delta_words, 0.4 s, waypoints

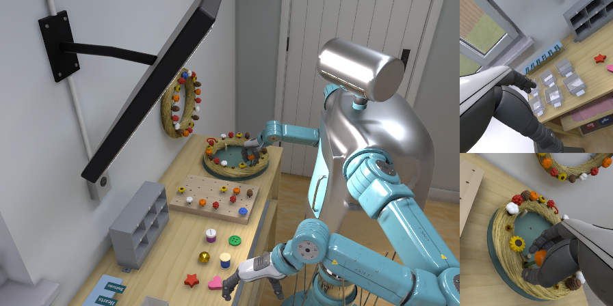R 86 980 1393, -1 100 0, -66 -1 75, 29, tips 15 25 124, 24 68 125, 6 69 125. L 50 753 546, 0 100 0, 100 0 -7, 96, tips 15 12 123, 21 -106 124, 4 -106 125. Base. Camera 1026, 0 56 83, 100 1 0

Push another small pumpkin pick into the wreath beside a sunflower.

R right 2 up 3 away 6 close 13t501512498i499495499m500494498 L right 0 B500500500
